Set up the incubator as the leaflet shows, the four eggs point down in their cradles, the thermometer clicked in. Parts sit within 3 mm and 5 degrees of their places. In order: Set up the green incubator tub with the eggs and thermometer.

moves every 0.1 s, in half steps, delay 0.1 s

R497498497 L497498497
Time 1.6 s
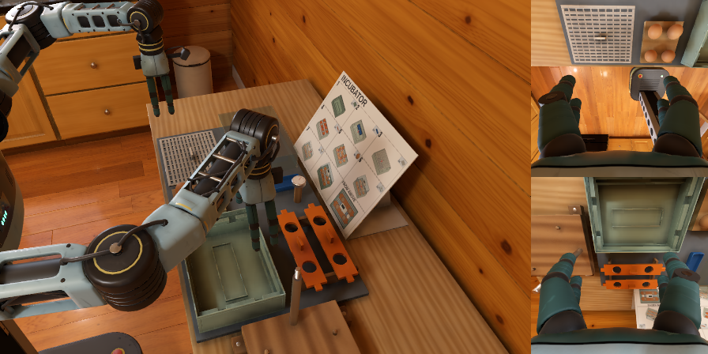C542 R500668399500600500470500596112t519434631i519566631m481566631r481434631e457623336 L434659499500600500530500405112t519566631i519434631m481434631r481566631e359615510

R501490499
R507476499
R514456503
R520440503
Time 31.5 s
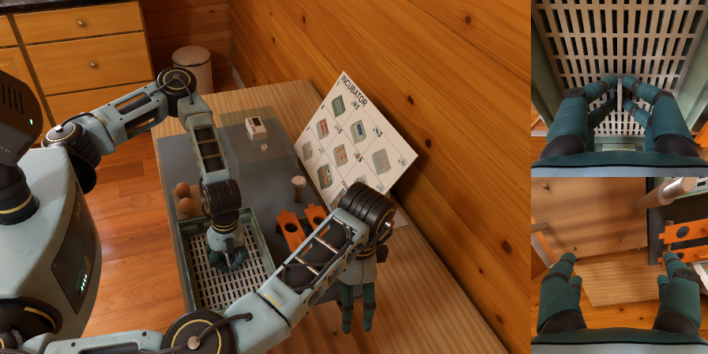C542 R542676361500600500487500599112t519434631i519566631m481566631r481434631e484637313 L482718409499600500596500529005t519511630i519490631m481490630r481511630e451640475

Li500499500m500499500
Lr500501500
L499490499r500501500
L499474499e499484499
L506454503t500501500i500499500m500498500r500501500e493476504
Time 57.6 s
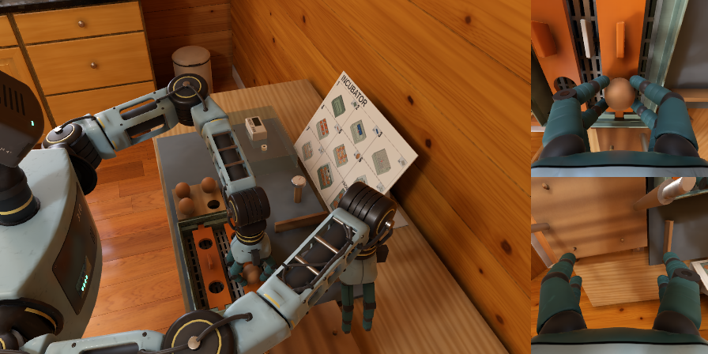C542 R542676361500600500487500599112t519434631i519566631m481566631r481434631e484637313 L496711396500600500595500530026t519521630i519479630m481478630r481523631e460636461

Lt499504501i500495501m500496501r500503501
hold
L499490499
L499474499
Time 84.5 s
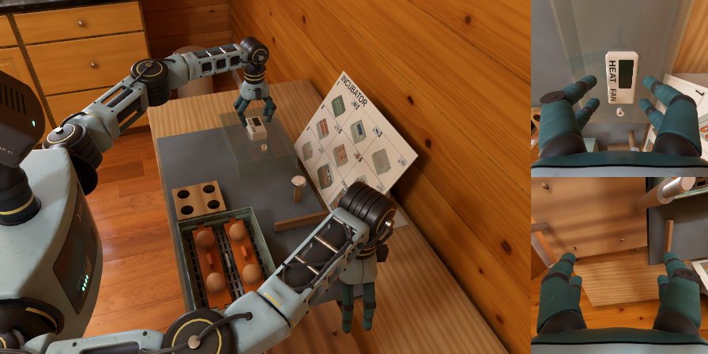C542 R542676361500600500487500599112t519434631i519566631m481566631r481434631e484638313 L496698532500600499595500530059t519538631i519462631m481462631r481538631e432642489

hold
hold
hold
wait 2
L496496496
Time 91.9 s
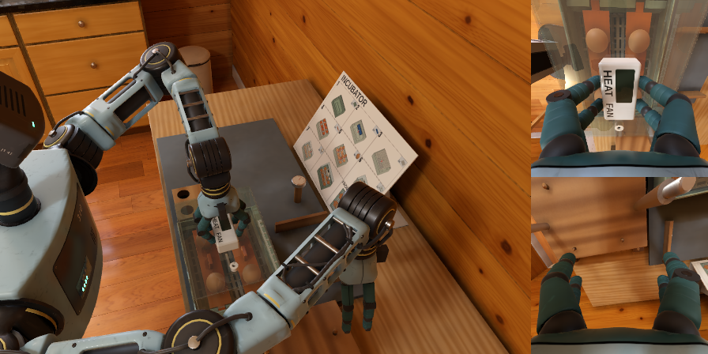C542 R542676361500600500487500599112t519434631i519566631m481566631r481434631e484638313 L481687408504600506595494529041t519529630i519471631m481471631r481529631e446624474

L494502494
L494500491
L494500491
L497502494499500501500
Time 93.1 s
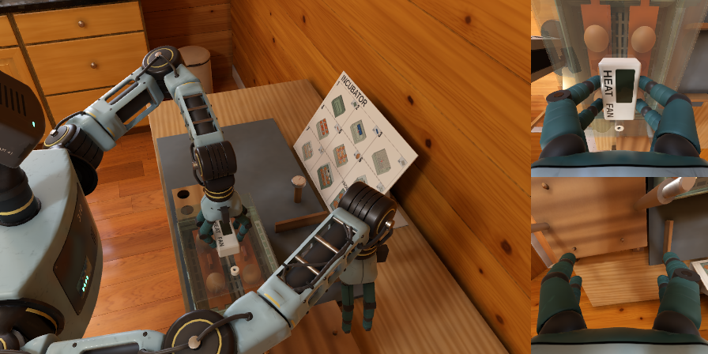C542 R542676361500600500487500599112t519434631i519566631m481566631r481434631e484638313 L481692408501600501596499529041t519529630i519471631m481471631r481529631e446627475

hold
hold
L497496500
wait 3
L499500499t500482495i500529489m500529489r500470489
Lt500492499i500513497m500513497r500487497
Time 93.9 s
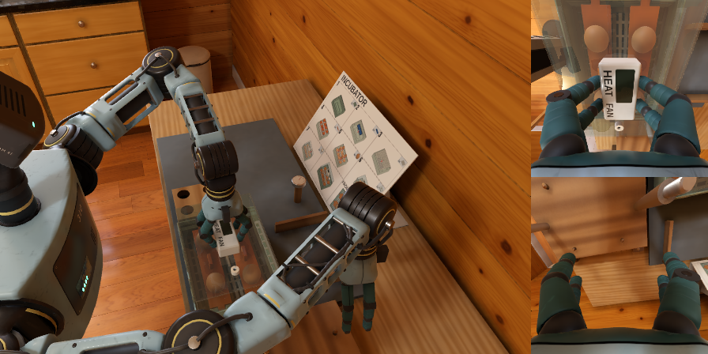C542 R542676361500600500487500599112t519434631i519566631m481566631r481434631e484638313 L481692409500600501596499529041t519529630i519471631m481471631r481529631e446627476

Lt500501500i500499500m500499500r500501500
Lt500503500i500497500m500497500r500503500
Lt500503500i500497500m500497500r500503500
Lt500502500
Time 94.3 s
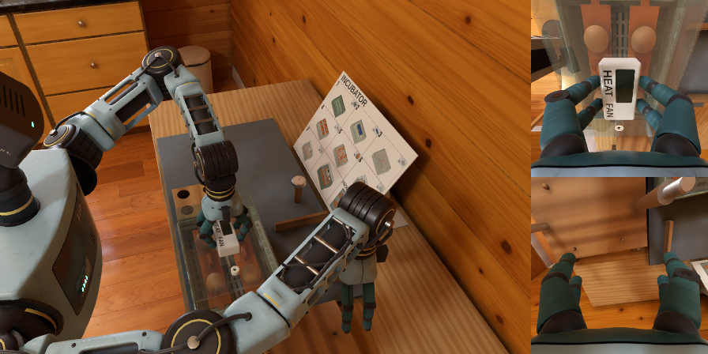C542 R542676361500600500487500599112t519434631i519566631m481566631r481434631e484638313 L482692409500600501596499529047t519532630i519468631m481468631r481532631e446627475

hold
Lt500501500i500498500m500498500r500501500
L497498500r500502500
L497486500
L499470501t500501501
L505456511
L517448526t500497501i500503501m500503501r500497501
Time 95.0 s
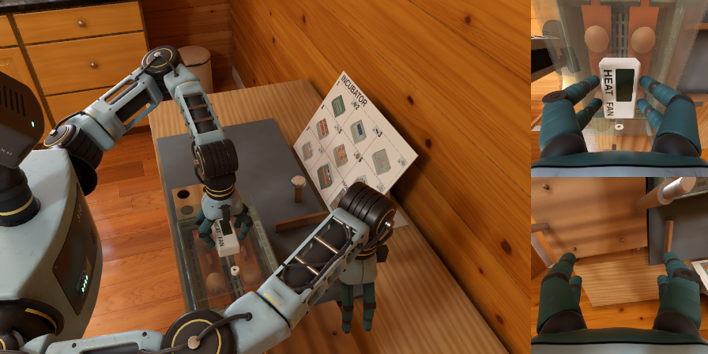C542 R542676361500600500487500599112t519434631i519566631m481566631r481434631e484638313 L481690409500600501596499529051t519534631i519466631m481466631r481534631e446627476

L536456552t500495500i500505500m500505500r500495500
L555468577t500495500i500505500m500505500r500495500
L569484597t500496500i500505500m500505500r500495500
L577498609t500495499i500506499m500506499r500494499
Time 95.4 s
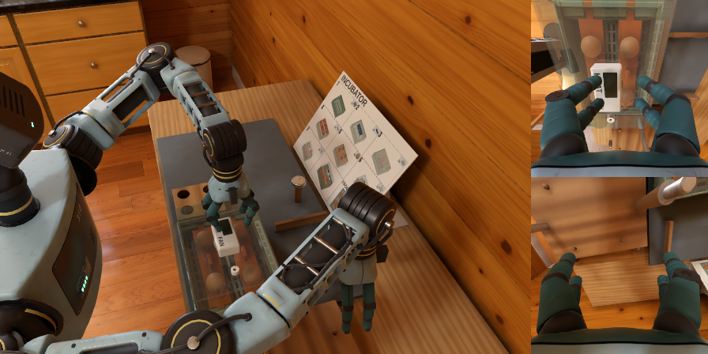C542 R542676361500600500487500599112t519434631i519566631m481566631r481434631e484638313 L487683416500600500596499529044t519530631i519470631m481470631r481530631e443626478

L580508615t500498500i500502500m500502500r500498500
L581514616
L580518617e501514504
L579522616
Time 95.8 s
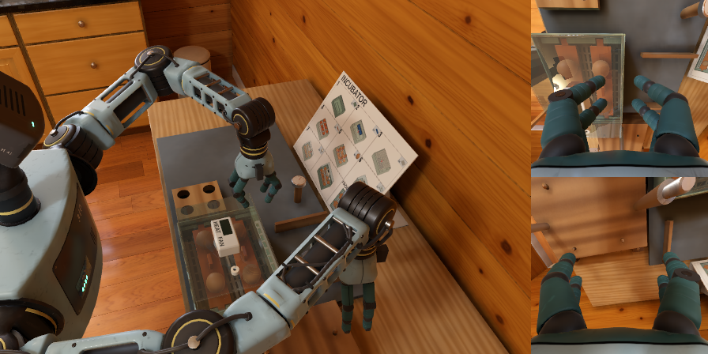C542 R542676361500600500487500599112t519434631i519566631m481566631r481434631e484638313 L500683433500600500596500529037t519527631i519474631m481474631r481527631e440630481

L580524615501500499500
L579528613
L577534612
L576540607
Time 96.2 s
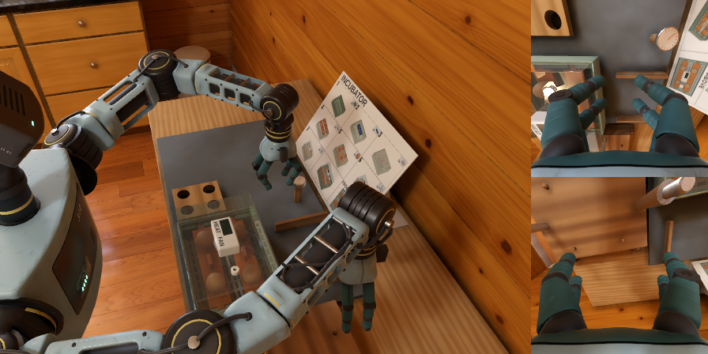C542 R542676361500600500487500599112t519434631i519566631m481566631r481434631e484637313 L513687452499600499596501529037t519527631i519473631m481473631r481527631e442632481

L566546594
L554552576
L536550552
L519544529
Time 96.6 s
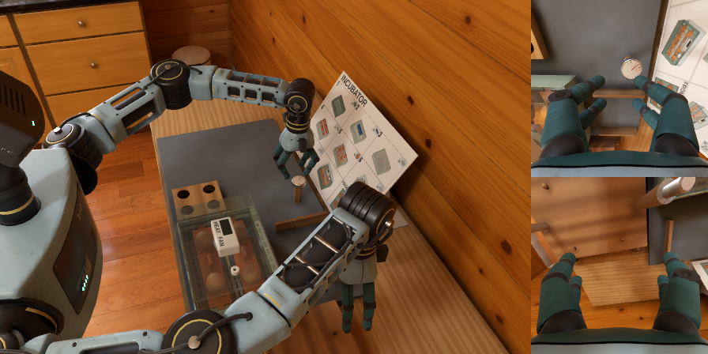C542 R542676361500600500487500599112t519434631i519566631m481566631r481434631e484637313 L525694468499600499596501529037t519527631i519473631m481473631r481527631e448637476

L508530511
hold
hold
L499500499
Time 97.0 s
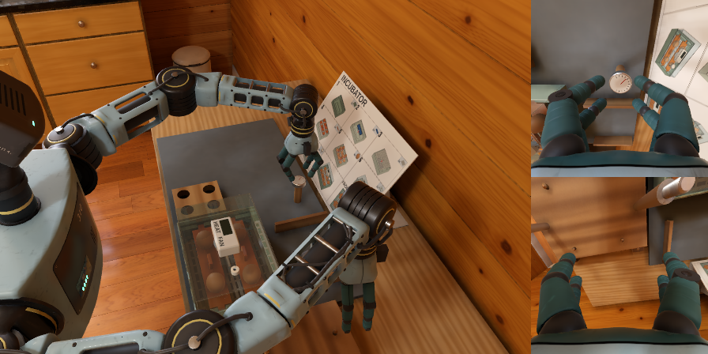C542 R542676361500600500487500599112t519434631i519566631m481566631r481434631e484637313 L527700472500600500596500529037t519527631i519473631m481473631r481527631e451640475

hold
hold
L497508497
L499520496
L499532496
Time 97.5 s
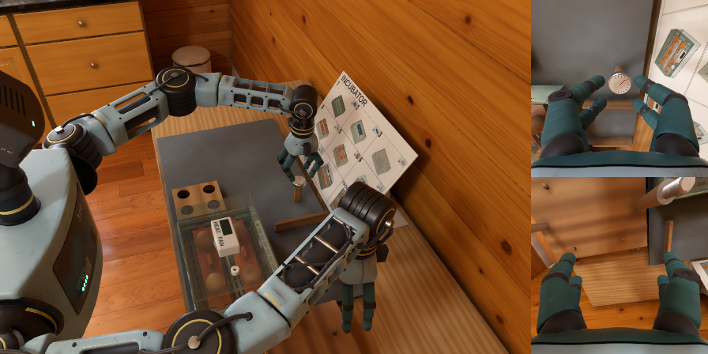C542 R542676361500600500487500599112t519434631i519566631m481566631r481434631e484637313 L527701472500600500596500529037t519527631i519473631m481473631r481527631e450640475

L500538497t500494500i500505500m500506500r500495500
L499536499t500488500i500511500m500512500r500489500
L499528499i500511500r500489500
L497518497t500497499i500504499m500504499r500496499
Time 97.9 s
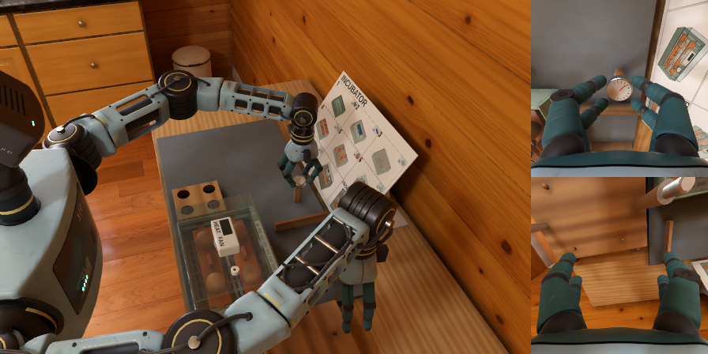C542 R542676361500600500487500599112t519434631i519566631m481566631r481434631e484637313 L528706472500600500596500529027t519521631i519477631m481478631r481523631e451642475

Lt500495498i500508498m500509497r500493498
Lt500491496i500513495m500515494r500487495
Lt499490497i500514495r500485495
Lt499491497m500514495
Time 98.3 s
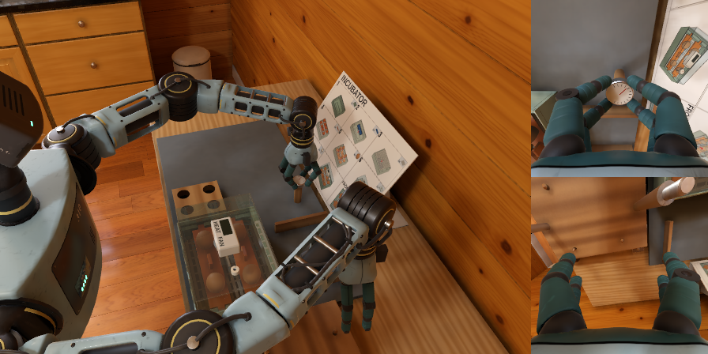C542 R542675361500600500487500599112t519434631i519566631m481566631r481434631e484637313 L528708472500600500596500529018t519517630i519483630m481483630r481518630e451643474

Lr500487495
L497494497
L497476497
L497452497
L497424497
L496410496
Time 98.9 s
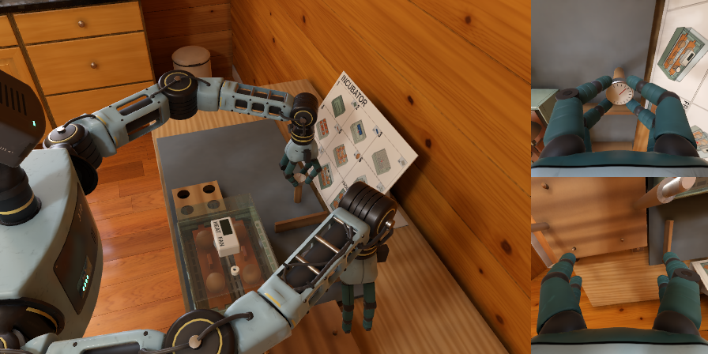C542 R542676361500600500487500599112t519434631i519566631m481566631r481434631e484638313 L528704472500600500596500529017t519516630i519483630m481483630r481517630e451642475

L494404491
L489408480
L481416463e492460497
L471428444
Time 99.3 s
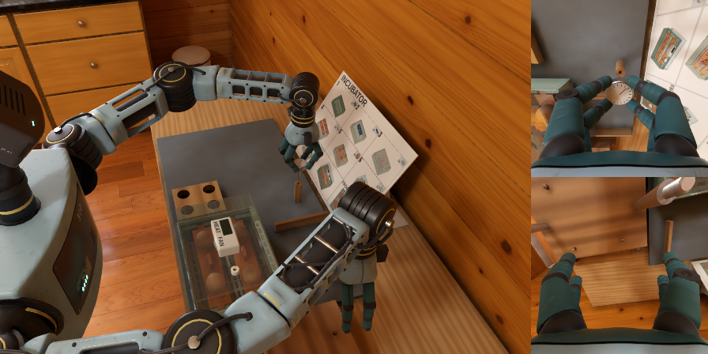C542 R542676361500600500487500599112t519434631i519566631m481566631r481434631e484637313 L527689470500600500596499529017t519516630i519483630m481483630r481517630e450636475

L464440431
L458450413
L451458397
L444464382
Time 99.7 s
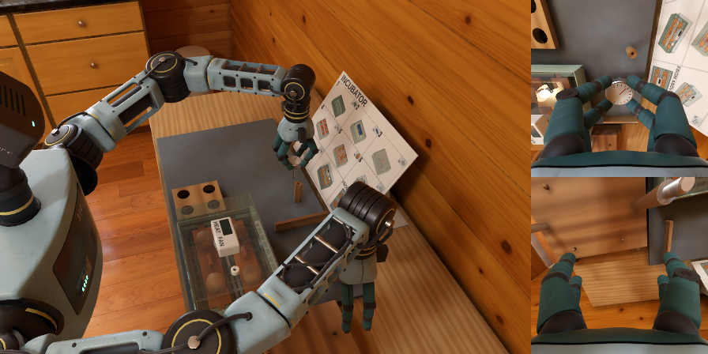C542 R542676361500600500487500599112t519434631i519566631m481566631r481434631e484638313 L522680459501600501596499529017t519516630i519483630m481483630r481517630e447631476

L439470373
L436474367
L436480365
L436484365e515476475
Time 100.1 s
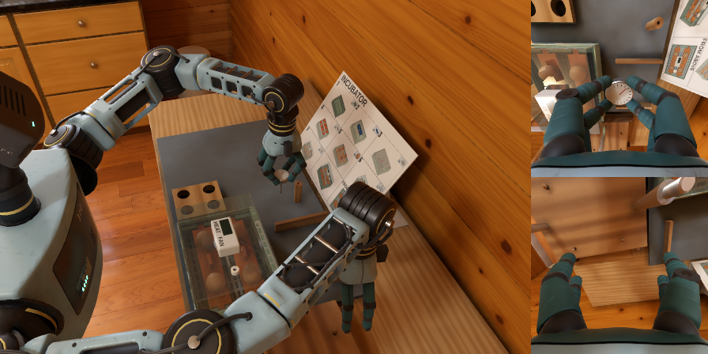C542 R542676361500600500487500599112t519434631i519566631m481566631r481434631e484638313 L512675439501600501596499529017t519516630i519483630m481483630r481517630e445627476

L434488363e519474468
L434490363
L434492363
L434496363
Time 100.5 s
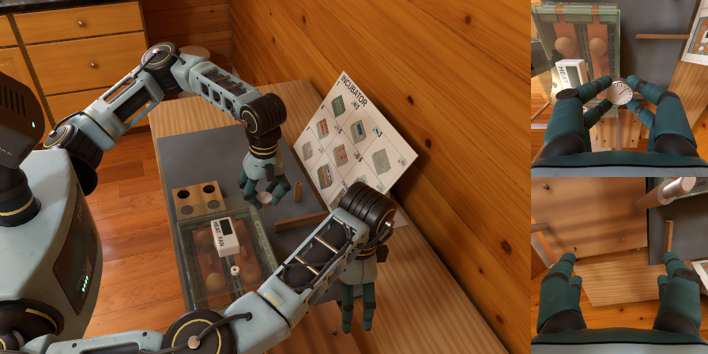C542 R542676361500600500487500599112t519434631i519566631m481566631r481434631e484638314 L502673417501600501596499529017t519516630i519483630m481483630r481517630e447623472

L436498365
L439504373
L445508389
L456516414
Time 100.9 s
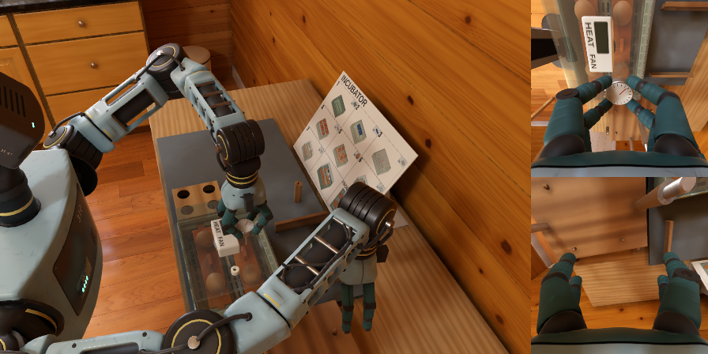C542 R542676361500600500487500599112t519434631i519566631m481566631r481434631e484638314 L493673396501600501596499529017t519516630i519483630m481483630r481517630e453620463

L470522443
L482522467
hold
hold
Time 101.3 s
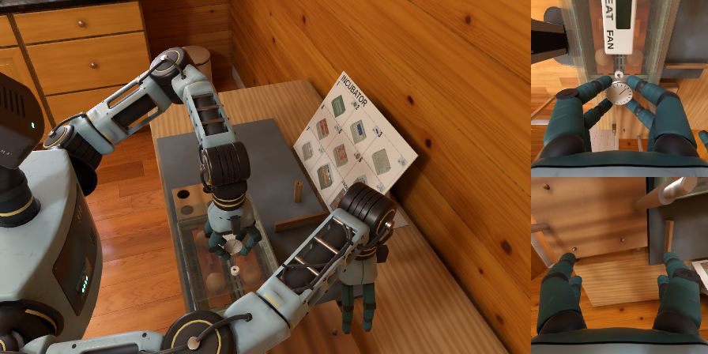C542 R542676361500600500487500599112t519434631i519566631m481566631r481434631e484638314 L488676387500600501596500529017t519516630i519483630m481483630r481517630e456619457

hold
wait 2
L500504500
L501508501497500500500
L500512503
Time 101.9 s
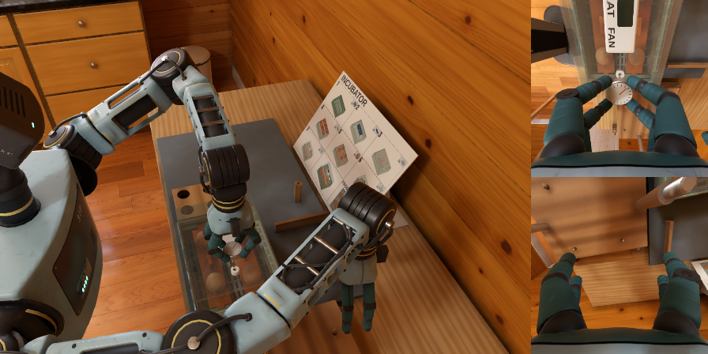C542 R542676361500600500487500599112t519434631i519566631m481566631r481434631e484638313 L488677387500600500596500529017t519516630i519483630m481483630r481517630e457619456

L499512501
L497514500
L497514500
L497514500
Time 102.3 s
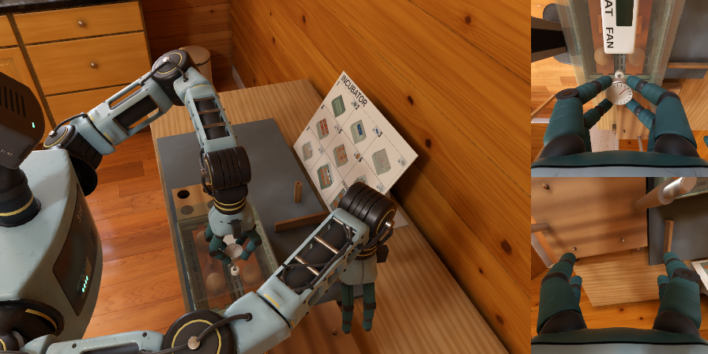C542 R542676361500600500487500599112t519434631i519566631m481566631r481434631e484638313 L488679387500600499596500529017t519516630i519483630m481483630r481517630e457620457

L497514500
L499514499
L499514499
L499514499e503500497
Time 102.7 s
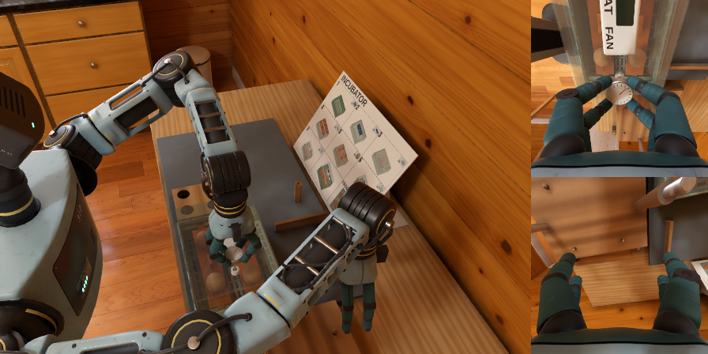C542 R542676361500600500487500599112t519434631i519566631m481566631r481434631e484638313 L488681387500600499596500529017t519516630i519483630m481483630r481517630e457621457

L497514500
L497514500
L497514500
L499514499
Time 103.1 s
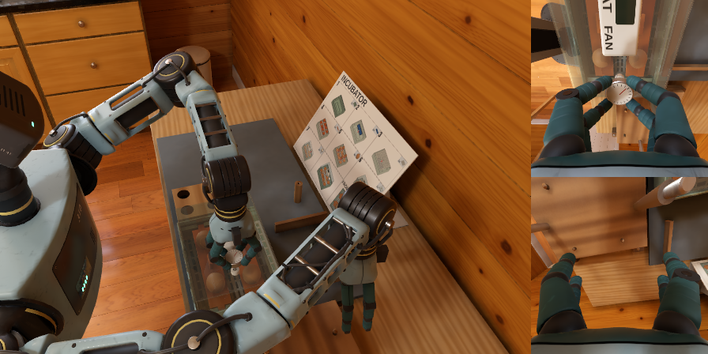C542 R542676361500600500487500599112t519434631i519566631m481566631r481434631e484638313 L488684387500600499596500529017t519516630i519483630m481483630r481517630e457621457

L499514499
L499516499
L499516499
L499516499
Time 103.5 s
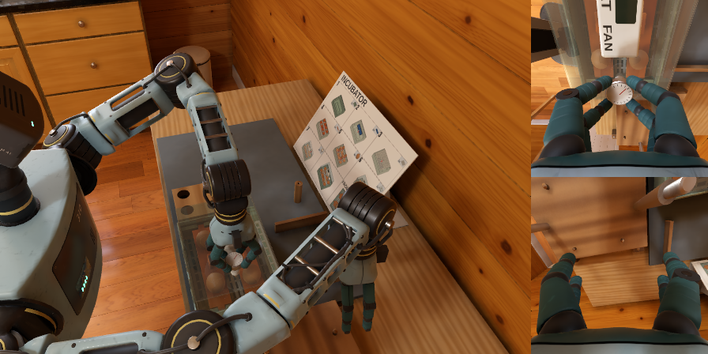C542 R542676361500600500487500599112t519434631i519566631m481566631r481434631e484638313 L488686387500600499596500529017t519516630i519483630m481483630r481517630e458622457

L497518500
L499520499
L499520499
L499518499
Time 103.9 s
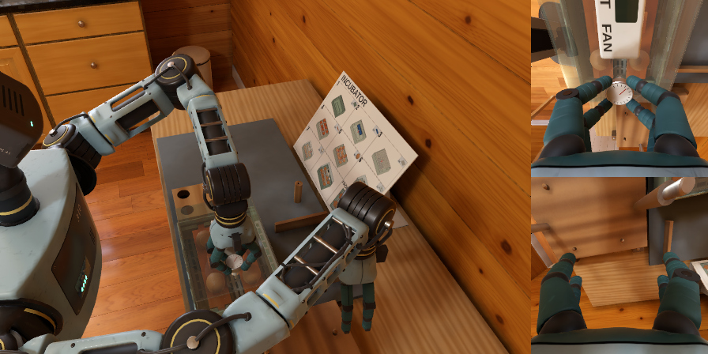C542 R542676361500600500487500599112t519434631i519566631m481566631r481434631e484638313 L488688387500600499596500529017t519516630i519483630m481483630r481517630e458623457

L497518500
L499518499t499493498i501513495m501515494r501487495
L499516499
L499514499
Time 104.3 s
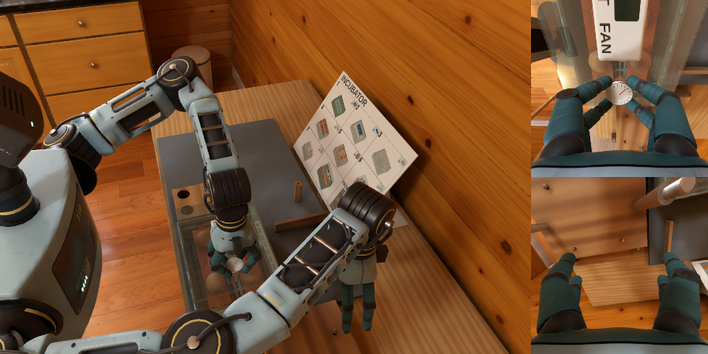C542 R542676361500600500487500599112t519434631i519566631m481566631r481434631e484638313 L488691387500600499596500529017t519516630i519483630m481483630r481517630e459624457

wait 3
L499500499
hold
hold
L499500499
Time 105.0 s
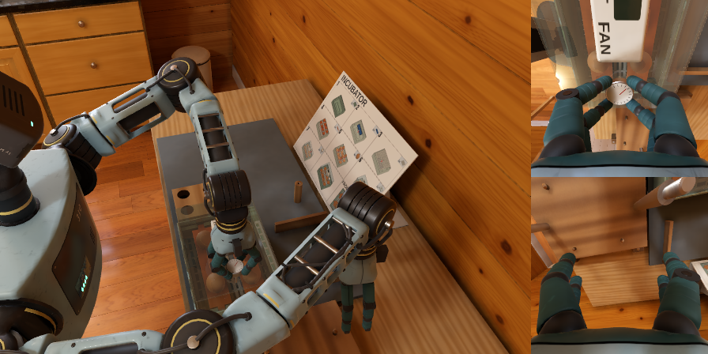C542 R542676361500600500487500599112t519434631i519566631m481566631r481434631e484638313 L488692387500600499596500529017t519517630i519483630m481483630r481517630e459625457

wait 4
Lt499494498i501510496m501511496r501489496
Lt500498500i500504499m500504499r500496499
Lt500501500i500499500m500499500r500501500
Lt500503500i500497500m500497500r500503500
Lt500505500i500496500m500496500r500504500
Lt499507500i500494500m500494500r500506500
Lt499506500i500494500
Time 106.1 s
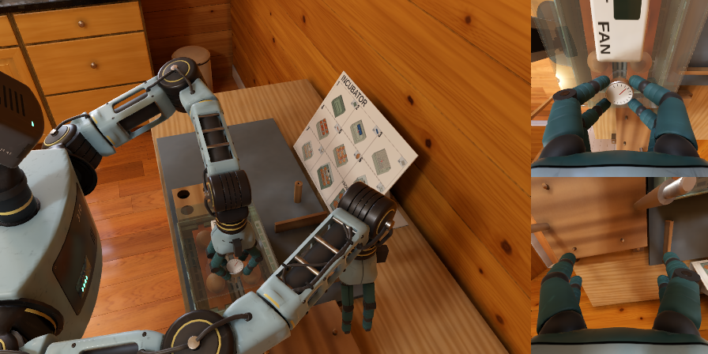C542 R542676361500600500487500599112t519434631i519566631m481566631r481434631e484638313 L488692387500600499596500529026t519521631i519479630m481479630r481521630e459625457

L497498500t500503501i500497501r500503501
L497496500
L497484500
L496468501t500505500i500495500m500495501r500505500
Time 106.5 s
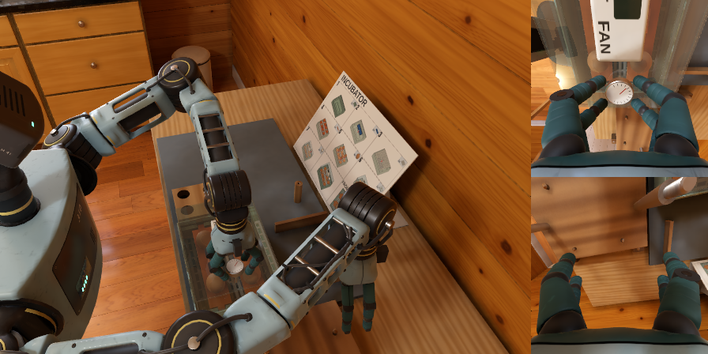C542 R542676361500600500487500599112t519434631i519566631m481566631r481434631e484638313 L488692387500600499596500529034t519525631i519475631m481475631r481525631e459625457

L490440513t500513500i500487500m500487501r500513500
L481414529
L467406555
L455410574
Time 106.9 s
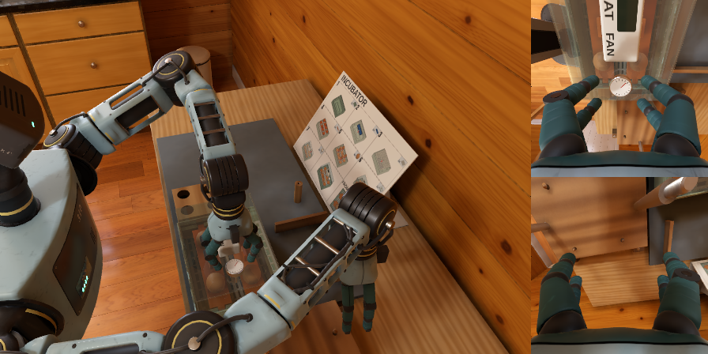C542 R542676361500600500487500599112t519434631i519566631m481566631r481434631e484638313 L487682390500600499596500530056t519537632i519464631m481464632r481536631e457622459

L449426583
L451442578
L461458563
L471472545
